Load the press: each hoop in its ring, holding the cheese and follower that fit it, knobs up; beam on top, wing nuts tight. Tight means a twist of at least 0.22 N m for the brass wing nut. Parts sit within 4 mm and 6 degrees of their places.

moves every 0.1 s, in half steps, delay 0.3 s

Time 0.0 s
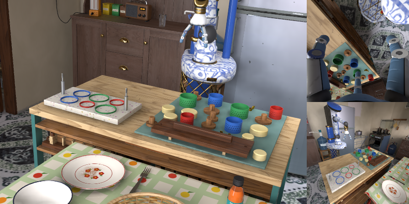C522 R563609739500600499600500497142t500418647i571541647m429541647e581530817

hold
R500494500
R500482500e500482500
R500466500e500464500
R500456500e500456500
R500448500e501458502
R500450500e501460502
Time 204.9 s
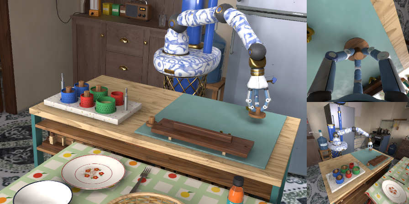C522 R623656635513597481487483402022t500482647i517510647m484509647e590567717

R374474498501506502500e448452494
R374474498501506502500t500511495e447460492
R372476497501506502500e444466492
R375476497501506502500t500509496i489492494m510494495e446472491
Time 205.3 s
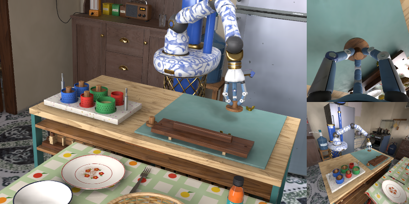C522 R596650634511597480482483403021t500482647i517510647m484509646e581553718

R375476497502506499500i490492495m509495496e444476492
R375476497500506500500t500508496i491493495m508495496
R375476497501506502500
R374476498501506502500
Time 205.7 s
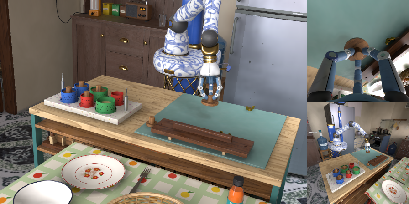C522 R568644633510597480478483404021t500482647i517510647m484509646e568545717

R375474497500506500500
R375474497500506500500
R375476497500506500500
R375476497500506500500e444510485
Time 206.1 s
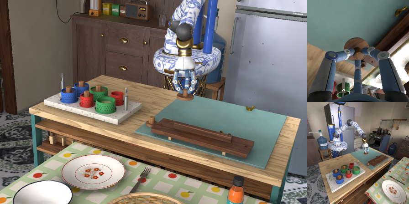C522 R540639632510597480474483405021t500482647i517510647m484509646e555541715

R375476497501506502500
R375476497501506502500
R374476498500506500500
R372476497498506501500t500510496i489492495m510494495
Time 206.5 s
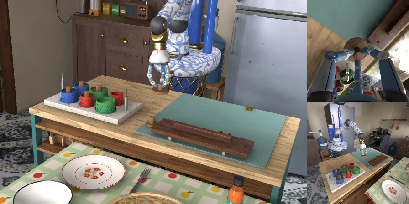C522 R512634631509598480469483406021t500482647i517510647m484509646e541541712

R374478496498506501500i488492494m511493494
R375478497498506501500t500512495i487491493m512493494
R381494498498506501500
R394524497500506500500
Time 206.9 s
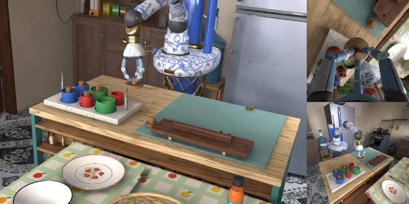C522 R484628631508598480465483408021t500482647i517510647m484509646e526547709

R423552496500506500500t500511495
R460568498498506501500
R487564499
R497550499
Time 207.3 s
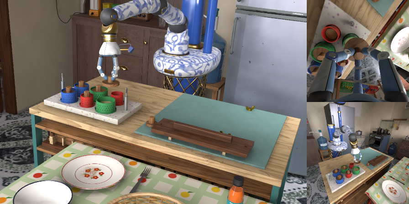C522 R459631630507598480461484409021t500482647i517510647m484509646e507561707

R499530498
R502514499t500508497i491493496m508495497
hold
R501500502m508494496
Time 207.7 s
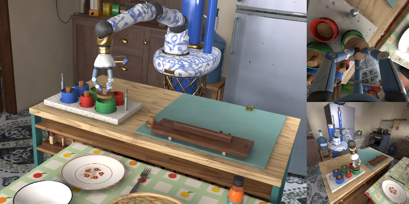C522 R456643630506598479459483410021t500482647i517510647m484509646e502569706

Rt500509496
R500498500
hold
hold
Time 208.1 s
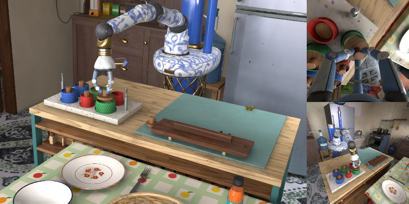C522 R456645630506598479459483410022t500482647i517509647m484509647e503569706

R500506500503500498500
R500514500507500496500
R498522501507500496500
R500526500
R500526500
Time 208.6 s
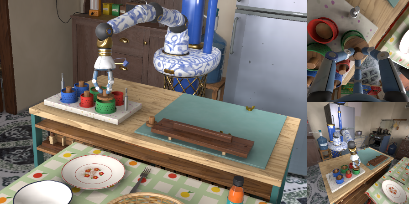C522 R456645630507598480459484410021t500482647i517509647m484509647e502571706

R500522500
R500512500500500500500
hold
hold
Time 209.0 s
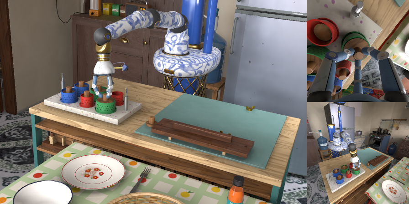C522 R456651630509598483459488410021t500482647i517509647m484509647e499577705

R500500500t500507497i493494497m506496497
Rt500502499i498498499m502499499
Rt500499500i501500500m499500500
Rt500499500i501501500m499501500
Rt500498500i502501500m498501500
Rt500498500i502501500m498501500
Rt500494500i504503500m495503500
Rt500493500i505503500m495503500
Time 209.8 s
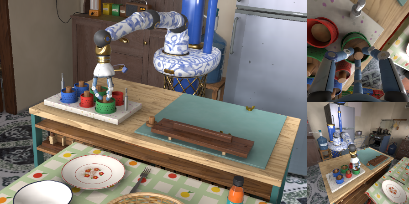C522 R456652630508598483459488410025t500480647i519510647m482510647e499578705

Ri504503499
Ri502501499
hold
Rt500500499
R500496500
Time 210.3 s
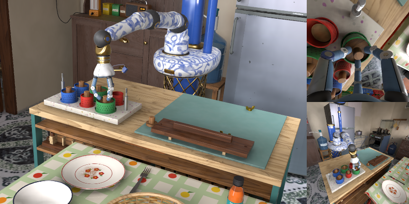C522 R456652630509598483459488410037t500473647i523513647m478513647e499578705

R500482500
R500466500
R500454500
R500448500
R500452500
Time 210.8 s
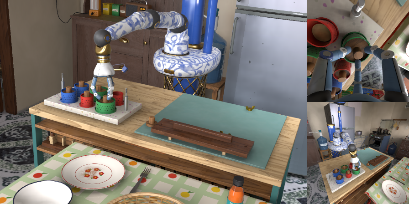C522 R456651630509598483459488410038t500473646i523513647m477513647e499578705

R501462502
R501480502
R500494500
hold
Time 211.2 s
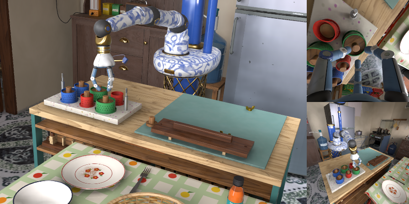C522 R456640630508598483459488410038t500472646i523513647m477513647e499574706

R500500500
hold
B500505500
B500512500
